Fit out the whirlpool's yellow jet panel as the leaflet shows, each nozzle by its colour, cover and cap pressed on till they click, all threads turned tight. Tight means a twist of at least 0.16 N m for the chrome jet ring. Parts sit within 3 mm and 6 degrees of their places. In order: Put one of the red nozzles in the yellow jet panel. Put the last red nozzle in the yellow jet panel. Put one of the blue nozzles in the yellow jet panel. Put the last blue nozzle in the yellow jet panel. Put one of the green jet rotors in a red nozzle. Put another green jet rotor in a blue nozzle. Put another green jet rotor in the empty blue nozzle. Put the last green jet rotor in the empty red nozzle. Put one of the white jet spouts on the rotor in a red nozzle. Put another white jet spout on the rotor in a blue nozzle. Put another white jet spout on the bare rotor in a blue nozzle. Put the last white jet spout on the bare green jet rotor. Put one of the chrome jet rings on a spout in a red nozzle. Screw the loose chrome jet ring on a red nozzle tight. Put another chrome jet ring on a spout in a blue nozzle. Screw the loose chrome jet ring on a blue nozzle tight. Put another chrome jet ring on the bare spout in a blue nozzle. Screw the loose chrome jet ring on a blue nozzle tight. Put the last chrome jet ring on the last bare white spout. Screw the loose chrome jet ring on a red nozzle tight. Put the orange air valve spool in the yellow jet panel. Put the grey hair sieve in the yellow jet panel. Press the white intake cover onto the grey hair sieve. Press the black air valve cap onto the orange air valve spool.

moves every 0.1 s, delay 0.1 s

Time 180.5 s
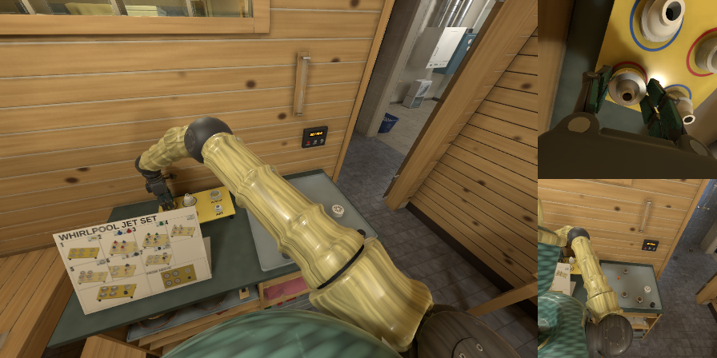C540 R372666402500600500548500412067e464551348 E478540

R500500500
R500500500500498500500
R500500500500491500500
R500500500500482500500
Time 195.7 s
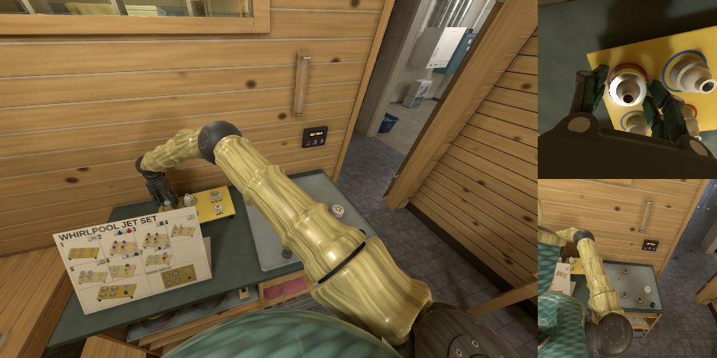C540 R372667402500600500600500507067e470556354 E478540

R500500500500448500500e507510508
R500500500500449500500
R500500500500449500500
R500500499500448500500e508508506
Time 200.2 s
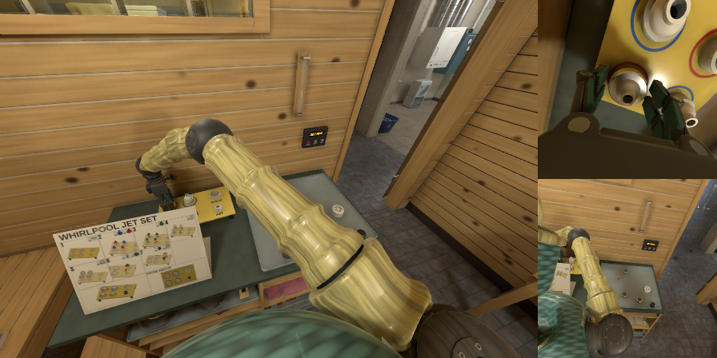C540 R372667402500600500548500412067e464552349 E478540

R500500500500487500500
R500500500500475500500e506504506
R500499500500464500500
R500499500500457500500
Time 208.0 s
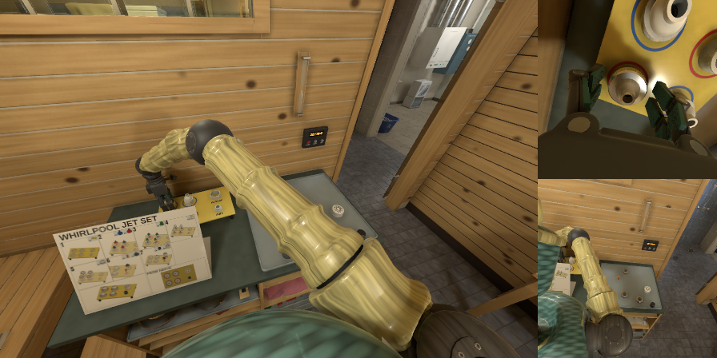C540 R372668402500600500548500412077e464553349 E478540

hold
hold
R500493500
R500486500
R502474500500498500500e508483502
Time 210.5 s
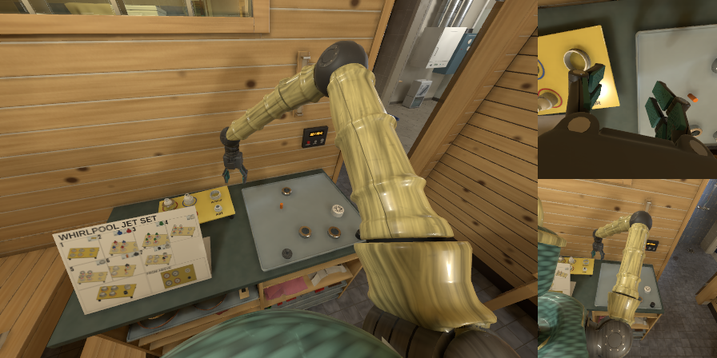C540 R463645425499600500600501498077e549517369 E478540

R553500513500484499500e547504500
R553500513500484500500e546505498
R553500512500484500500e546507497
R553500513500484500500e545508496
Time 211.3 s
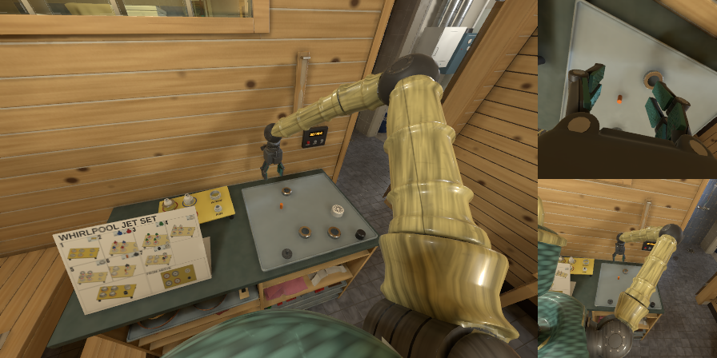C540 R510647436500600500589500545077e587525367 E478540

R536528509501484500500
R527533506500486499500
R517532504500488499500
R508525502501491500500e504517505
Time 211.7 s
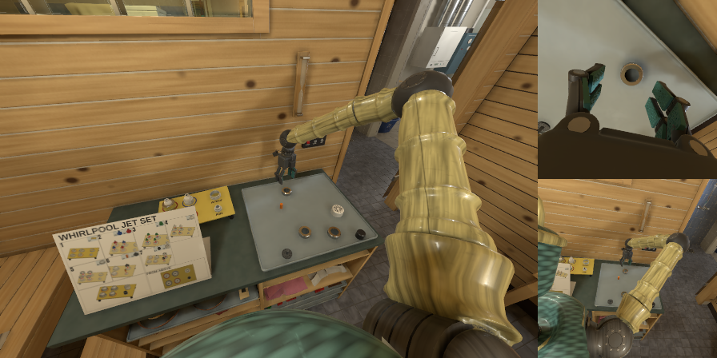C540 R524659439500600500577500564077e593534368 E478540

R504516501501495500500
R501508500500498500500
hold
hold
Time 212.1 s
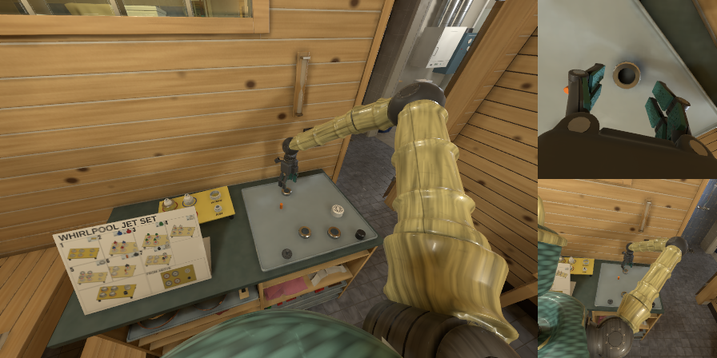C540 R526666440500600500572500570077e594538369 E478540

R500499499
hold
hold
R499505500
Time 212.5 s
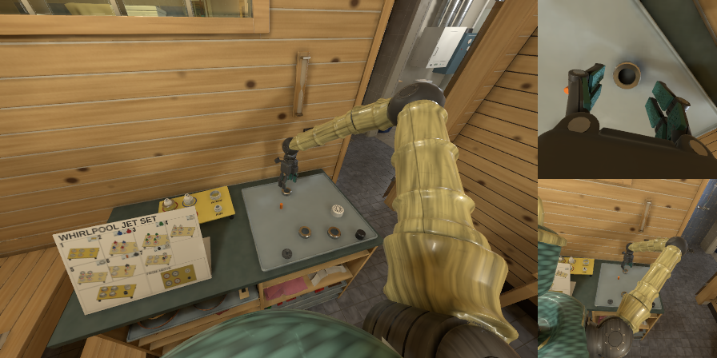C540 R526666440500600500572500569077e594537369 E478540

R499511499
R499520499
R500525499
R500525499e495515506
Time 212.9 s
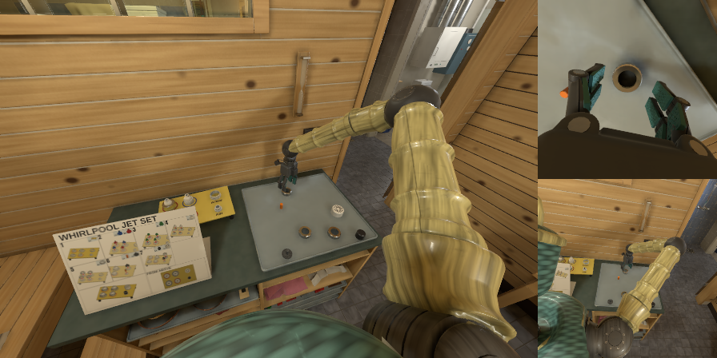C540 R526672440500600500572500569077e592541371 E478540

R499521499e496513505
R499513500e497508503
R499506500e499503501
Re500501500
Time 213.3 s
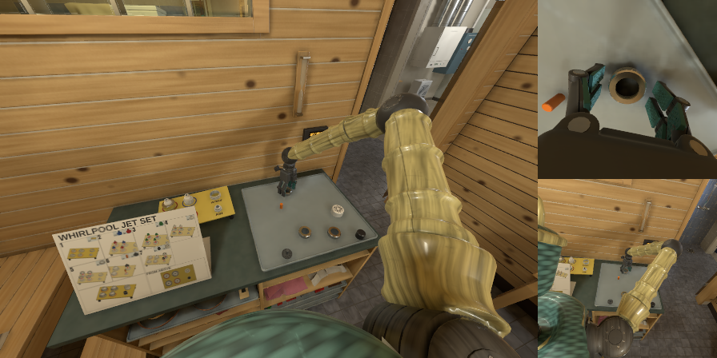C540 R526680440500600500572500569077e590545372 E478540

R500500499
R500500499500500500474
hold
hold
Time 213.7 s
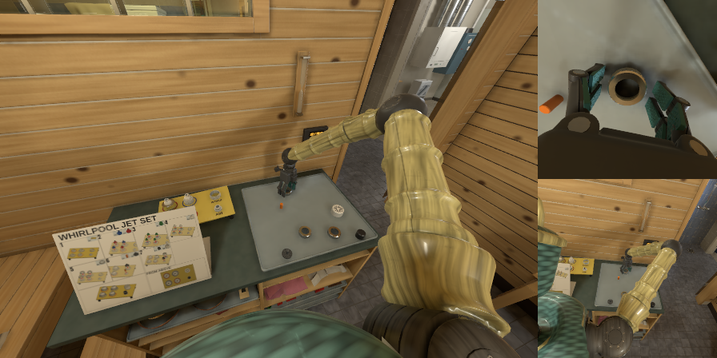C540 R526680439500600500572500569069e590545372 E478540

hold
hold
hold
R500493500501500500495
R499485500
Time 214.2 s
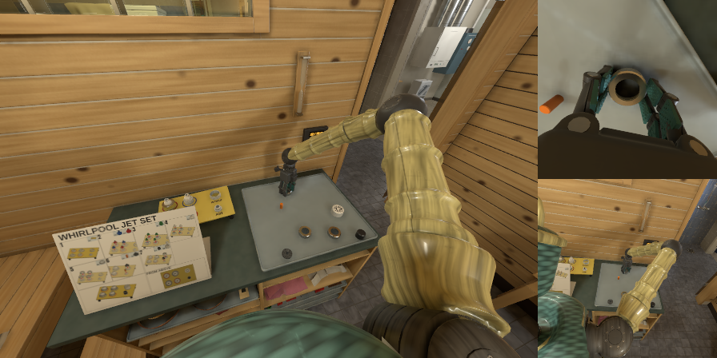C540 R526680439500600500572500569056e591544372 E478540

R498472499500497500500
R496463497499493499500e509484492
R490455495500486499500e509481491
R483454492500481500500e507481491
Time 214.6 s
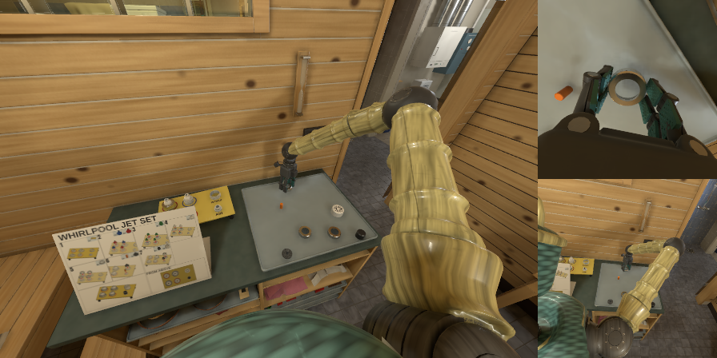C540 R524667439500600500567500575055e594537369 E478540

R473460488500476500500
R465469485499473500500
R456479482499471499500e482493504
R451488480500471500500e477496507
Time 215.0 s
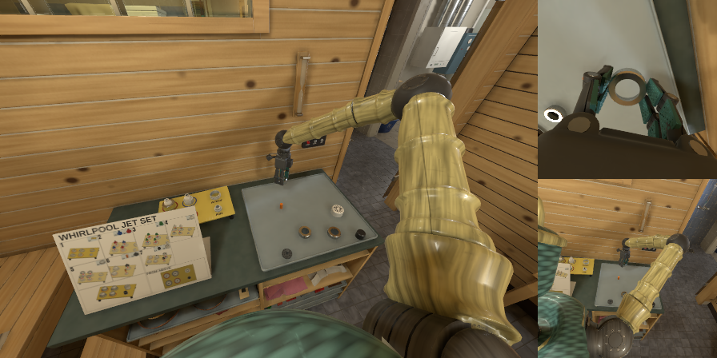C540 R512652434500600500535500594055e591531368 E478540

R449495478500471500500e472499509
R447497478500471500500e471501509
R447499478500471500500e470503509
R447500478500471501500e468503509
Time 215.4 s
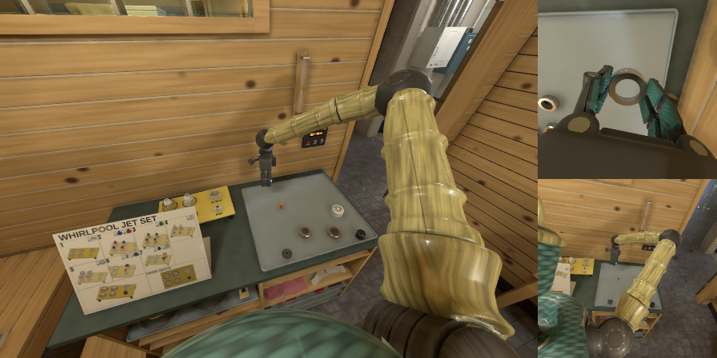C540 R493649426501600500498500600055e581531371 E478540

R447500478500471501500e467503508
R448500478500471500500e465505508
R448500477500471500500e465505507
R448499478500472501500e464506506
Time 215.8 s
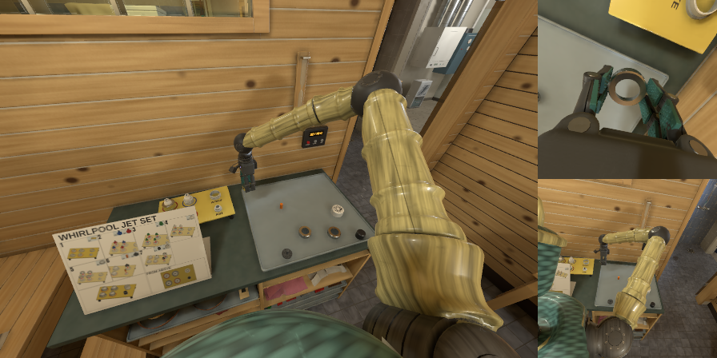C540 R470650416501600500455500589055e567532374 E478540

R447499478500472501500e463507505
R447499478500471501500e462508504
R447500478500471500500e460509503
R448500478501472500500e460510502
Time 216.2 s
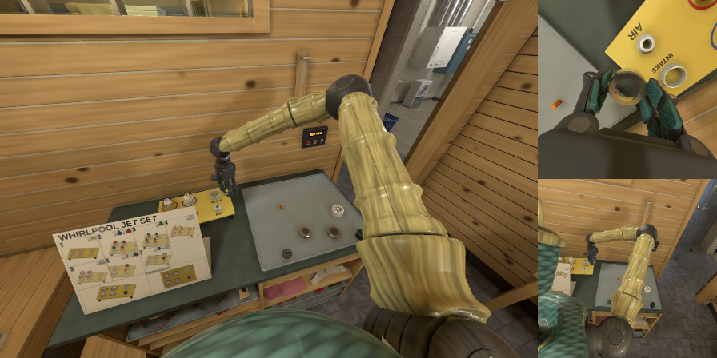C540 R445649406500600500419501558055e546536377 E478540

R447500478500472501500e460511501
R447500478500471501500e459511499
R448500478500471500500e458513498
R448500478501471500500e458512496
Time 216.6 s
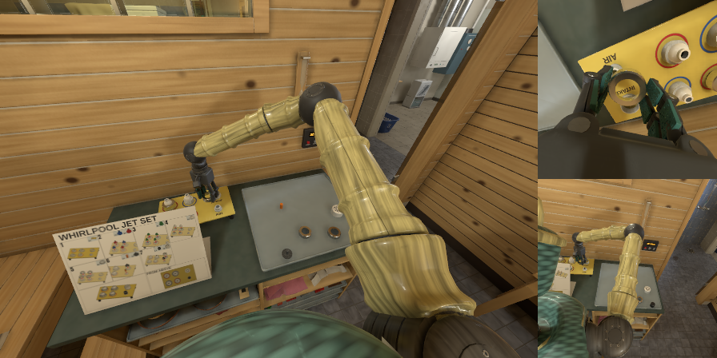C540 R422650396501600500402501519055e527541377 E478540

R448499478501471501500e458511494
R448500478500472501500e457515493
R449502478500471500500e457516491
R452504480500472500500e459517490
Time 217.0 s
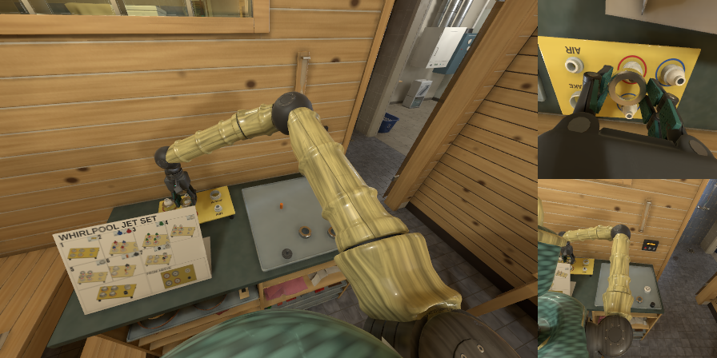C540 R402650388501600500402500481055e513545375 E478540

R458506482500475501500e465515490
R467508486501478501500e473516492
R478507491501484501500e482511494
R487505494500490501500e488506496
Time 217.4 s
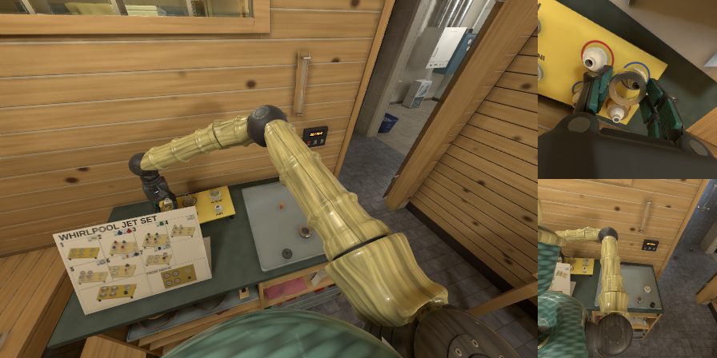C540 R383653380501600500418500443055e496554370 E478540

R495502498e496503499
R499501499
hold
hold
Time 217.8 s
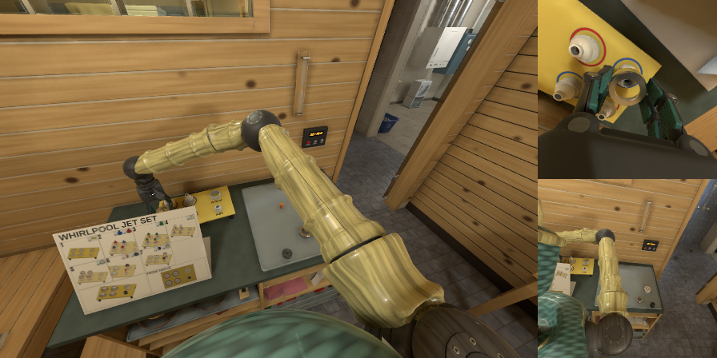C540 R381654379500600500421500438055e495555369 E478540

R500503500
R500506500
R500511500
R499515501
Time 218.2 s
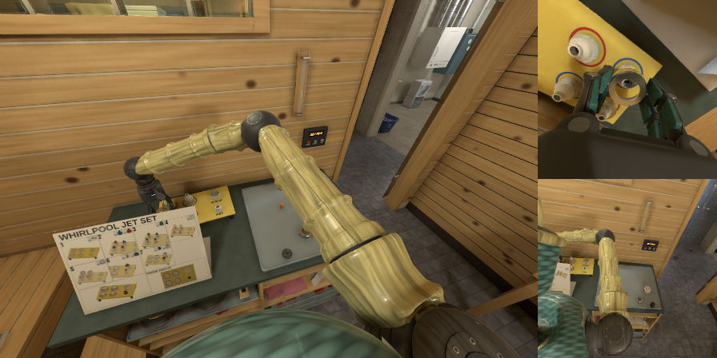C540 R381655379500600500421500439055e494555369 E478540

R499518500
R500517500
R500514500e498511501
R500511500
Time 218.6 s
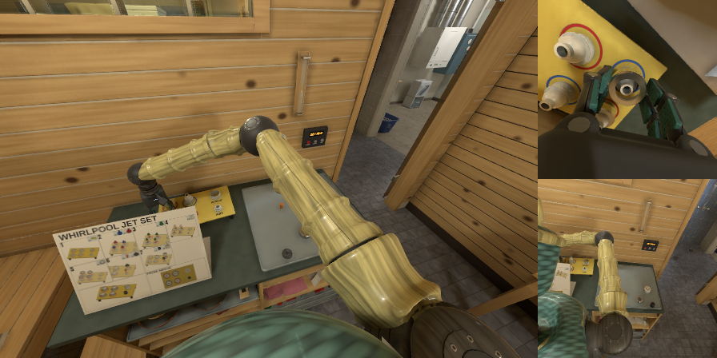C540 R381663379500600500421500439055e493560369 E478540

R500508500
R500504500
R500502500
R500501500
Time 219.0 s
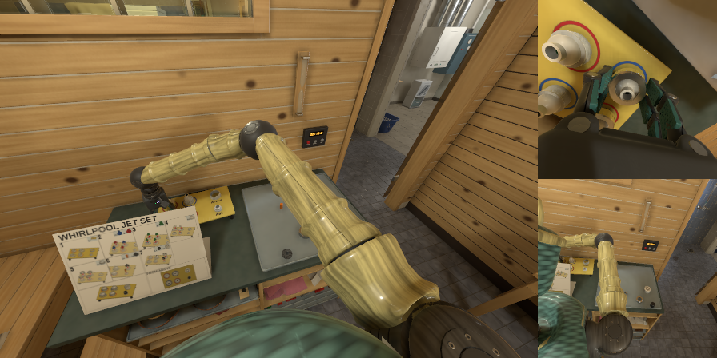C540 R381666379500600500421500439056e492562369 E478540

hold
hold
R500502500500508500500
R500502499500518500500
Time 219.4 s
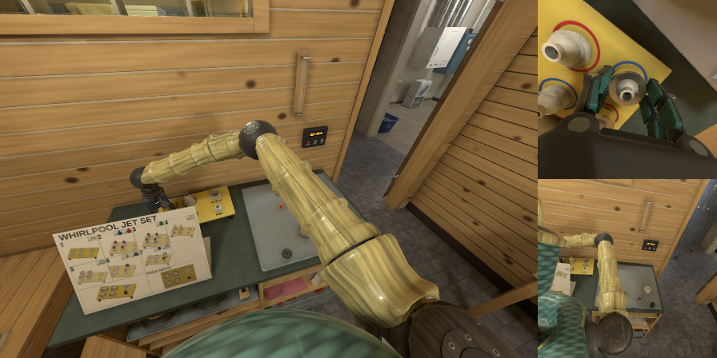C540 R381666379500600500419500442055e492561369 E478540

R500502499500530500500e497495498
R500502499500539500500
R500502499500547500500e496493497
R499502499500551500500
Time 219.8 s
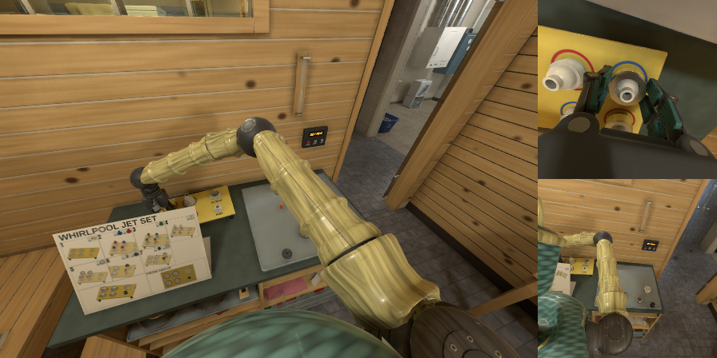C540 R381666379500600500401500483055e491559368 E478540

R499502499500553500500e493491495
R499502499500553500500
R499502499500553500500e493489494
R499502499500553500500
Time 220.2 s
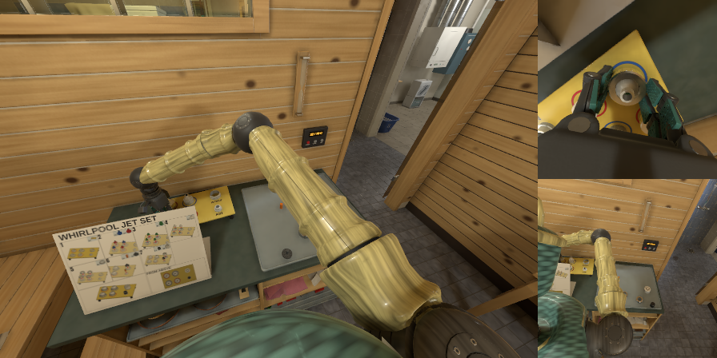C540 R381666379500600500424500565055e488553366 E478540

R499502499500553500500e492488493
R499502499500553500500
R499502499500552500500e491488492
R499502499500553500500
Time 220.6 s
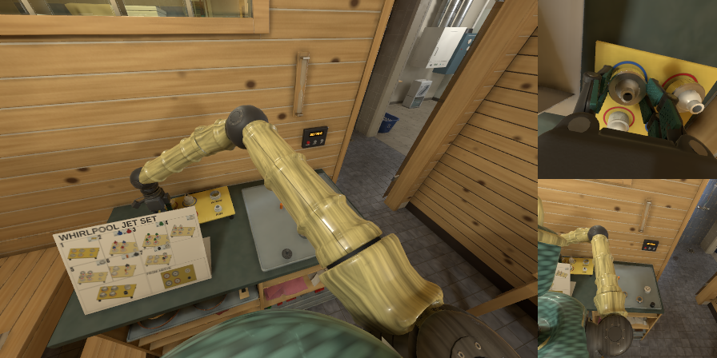C540 R381666379500600500492500600055e484548363 E478540

R499502499500553500500
R499502499500553500500e489487489
R499501499500553500500
R499501499500553500500
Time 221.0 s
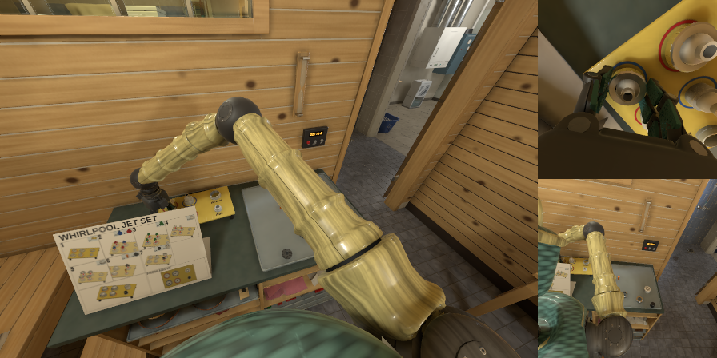C540 R381666379500600500565500576055e480542358 E478540

R499501499500552500500e487488487
R499501499500553500500
R499501499499553500500
R499501499500553500500e485489484
